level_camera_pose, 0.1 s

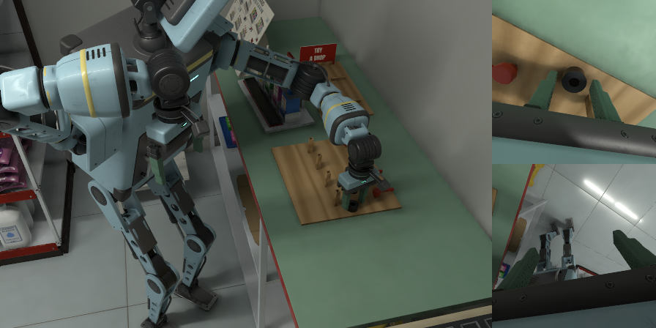R -140 662 747, 0 100 0, -56 0 -83, 110. L 318 1056 1006, 0 100 0, -89 0 -45, 49. Base. Camera 1091, 0 67 75, 100 0 0
R465666437500600500444500417110 L580764502500600500411500455049 B500500500

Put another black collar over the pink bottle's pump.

L580767502500600500411500455049
